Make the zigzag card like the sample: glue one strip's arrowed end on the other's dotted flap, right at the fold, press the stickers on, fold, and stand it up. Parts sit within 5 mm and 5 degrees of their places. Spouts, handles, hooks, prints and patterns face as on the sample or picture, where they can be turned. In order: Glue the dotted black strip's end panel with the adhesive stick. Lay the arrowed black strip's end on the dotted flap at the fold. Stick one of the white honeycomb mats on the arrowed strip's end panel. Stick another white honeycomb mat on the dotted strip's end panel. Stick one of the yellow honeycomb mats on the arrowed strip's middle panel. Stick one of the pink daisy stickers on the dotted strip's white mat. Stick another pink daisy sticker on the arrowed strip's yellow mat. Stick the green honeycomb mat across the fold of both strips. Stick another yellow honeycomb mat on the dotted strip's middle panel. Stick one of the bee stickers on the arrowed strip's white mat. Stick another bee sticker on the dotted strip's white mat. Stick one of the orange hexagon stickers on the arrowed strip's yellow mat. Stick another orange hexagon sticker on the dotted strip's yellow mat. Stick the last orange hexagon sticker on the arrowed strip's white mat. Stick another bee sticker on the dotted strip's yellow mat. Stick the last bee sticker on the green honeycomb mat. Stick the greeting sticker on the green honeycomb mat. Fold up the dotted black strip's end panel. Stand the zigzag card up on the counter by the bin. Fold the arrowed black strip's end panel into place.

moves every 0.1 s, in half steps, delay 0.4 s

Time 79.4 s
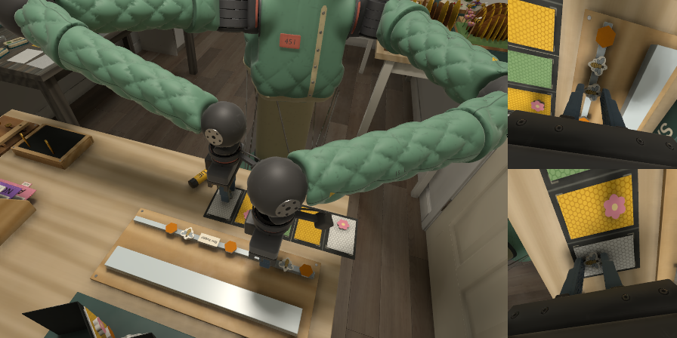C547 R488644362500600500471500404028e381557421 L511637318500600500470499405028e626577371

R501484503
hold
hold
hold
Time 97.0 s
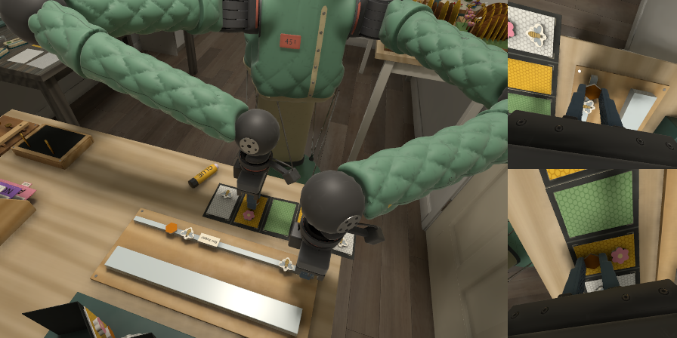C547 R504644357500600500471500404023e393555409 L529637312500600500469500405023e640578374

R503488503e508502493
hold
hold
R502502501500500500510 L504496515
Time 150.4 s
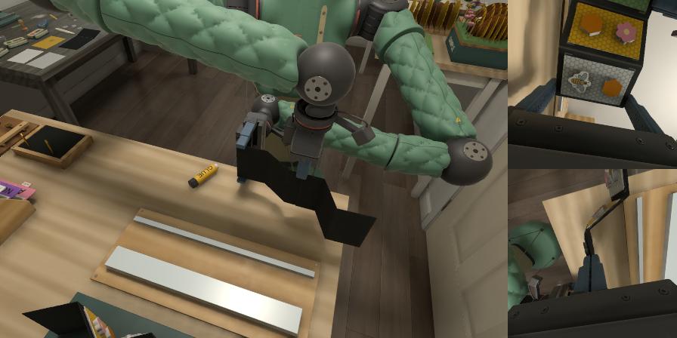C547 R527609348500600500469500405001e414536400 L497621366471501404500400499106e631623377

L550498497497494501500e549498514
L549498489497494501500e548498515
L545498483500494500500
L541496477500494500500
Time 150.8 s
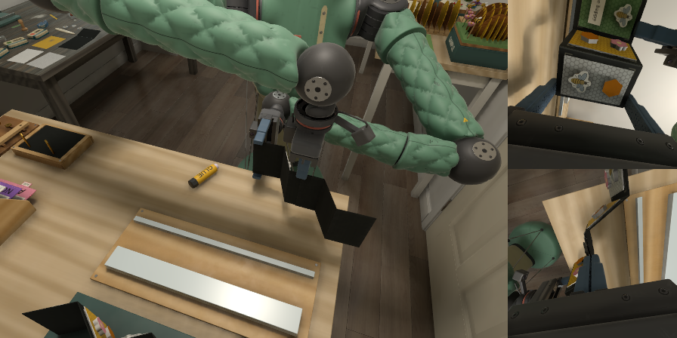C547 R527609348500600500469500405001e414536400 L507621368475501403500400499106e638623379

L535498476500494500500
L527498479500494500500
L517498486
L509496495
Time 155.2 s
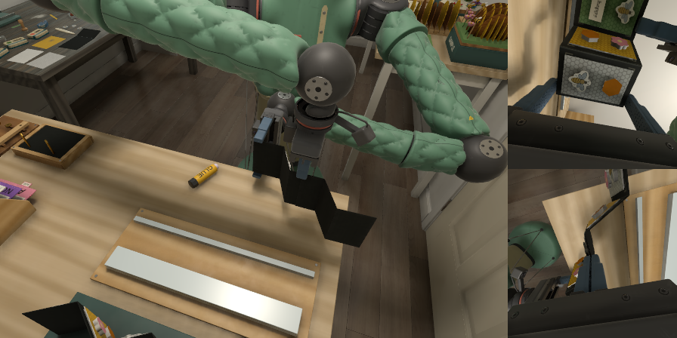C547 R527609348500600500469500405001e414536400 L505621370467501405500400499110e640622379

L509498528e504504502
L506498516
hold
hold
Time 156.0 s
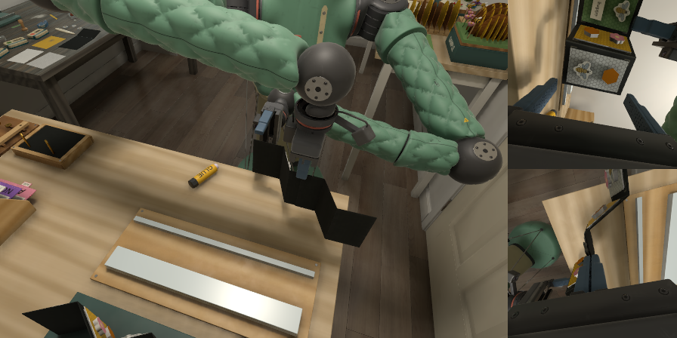C547 R527609348500600500469500405001e414536400 L505621376468501405500400499110e637624379

R480500500500480500500 L515456520e511478496
R477504498499476502500 L512470508
R470508497499472502500 L507488503
R467510496500468500500
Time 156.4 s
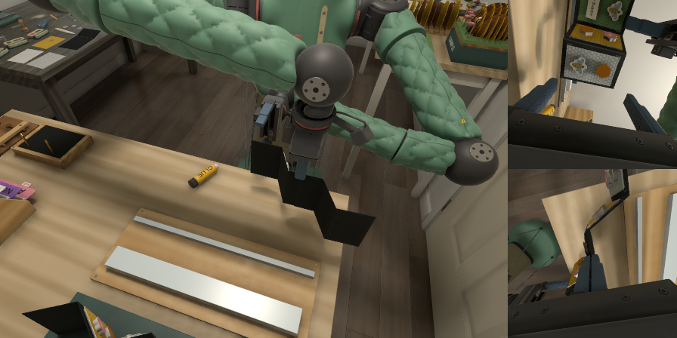C547 R525609347500600500474500403001e412537401 L506617382468501405500400499110e635623378

R466512498500466500500
R466516498500468500500
R468518498500470500500
R472520498500472500500e483526503
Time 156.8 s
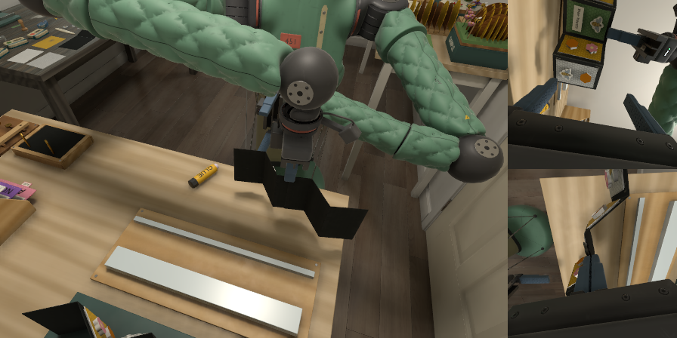C547 R519611346500600500494500400001e407540403 L508613383468501405500400499110e636621378

R478520499500478500500e488520501
R487516499500486500500
R491512500499490502500
R496510500
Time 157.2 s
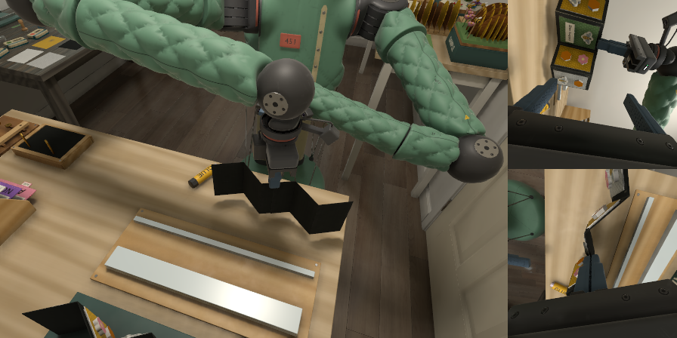C547 R511616346500600500517500401001e401545405 L507613383468501405500400499110e636621378

R499508502
R502504501
R504500502
hold
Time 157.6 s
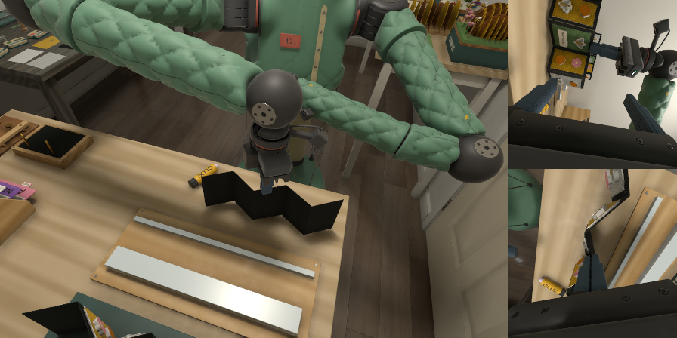C547 R509619345500600500525500403001e400547406 L507613383468501405500400499110e636621378

R503500503500500500521
hold
hold
hold
R502492501
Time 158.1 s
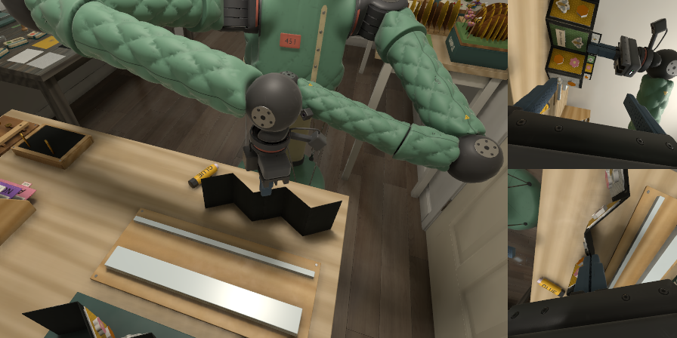C547 R509620345500600500525500403001e400548406 L507613383468501405500400499110e636621378

R502474501
R501452503
R500430504
R496414505e504468511
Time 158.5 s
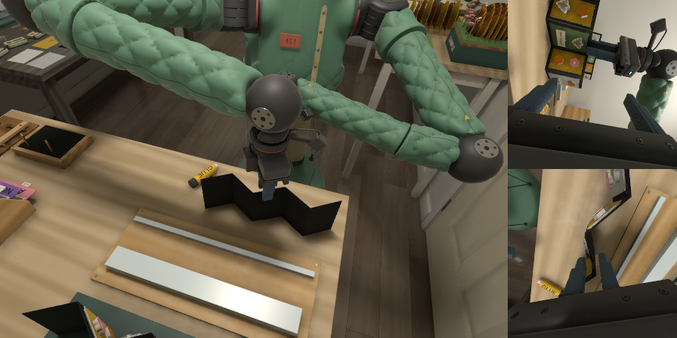C547 R509620345500600500525500403022e400548406 L507613383468501405500400499110e636621378

R483408508
R473410512
R472426513
R478442510
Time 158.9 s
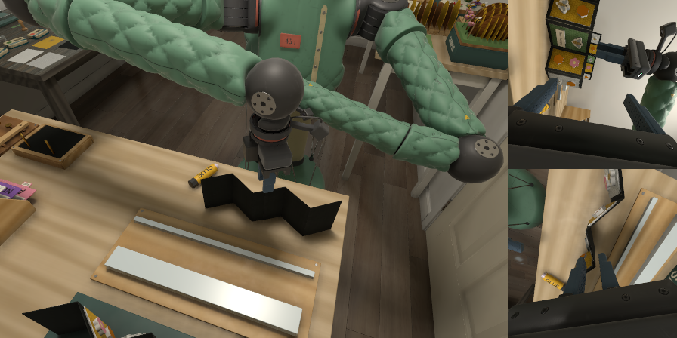C547 R509610345500600500525500403022e399542408 L507613383468501405500400499110e636621378

R488466508
hold
R502496501
hold
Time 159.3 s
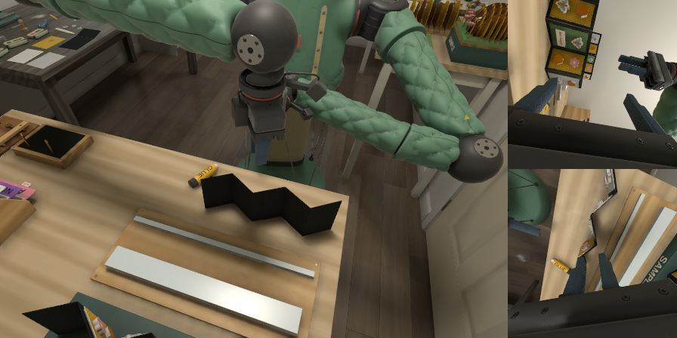C547 R504594347500600500525500403022e396538413 L507613383468501405500400499110e636621378

hold
R503496503
hold
hold
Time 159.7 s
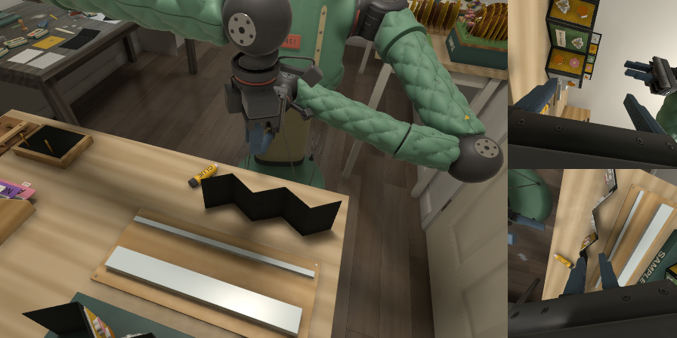C547 R502590347500600500525500403022e395537414 L508613383468501405500400499110e636621378

hold
hold
hold
hold
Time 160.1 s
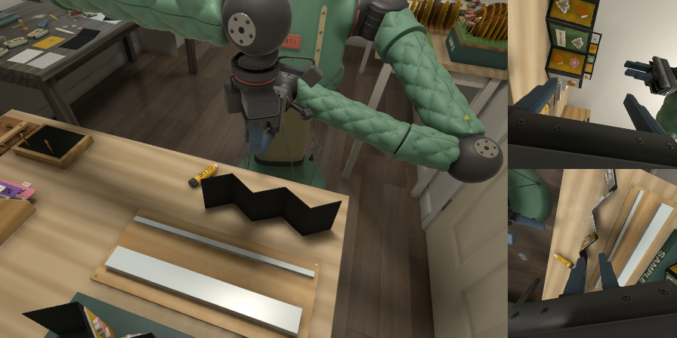C547 R502590347500600500525500403022e395537414 L507613383468501405500400499110e636621378

hold
hold
hold
hold
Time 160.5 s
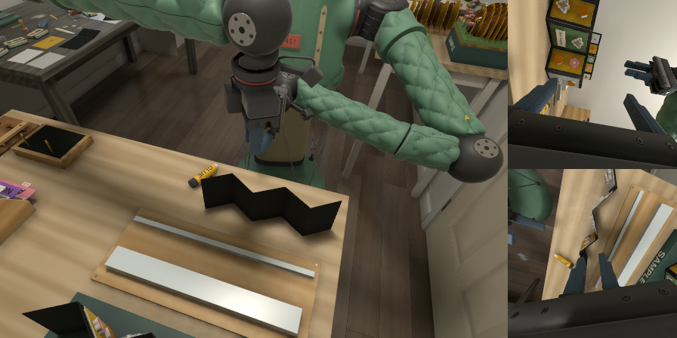C547 R502590347500600500525500403022e395537414 L507613383468501405500400499110e636621378

done
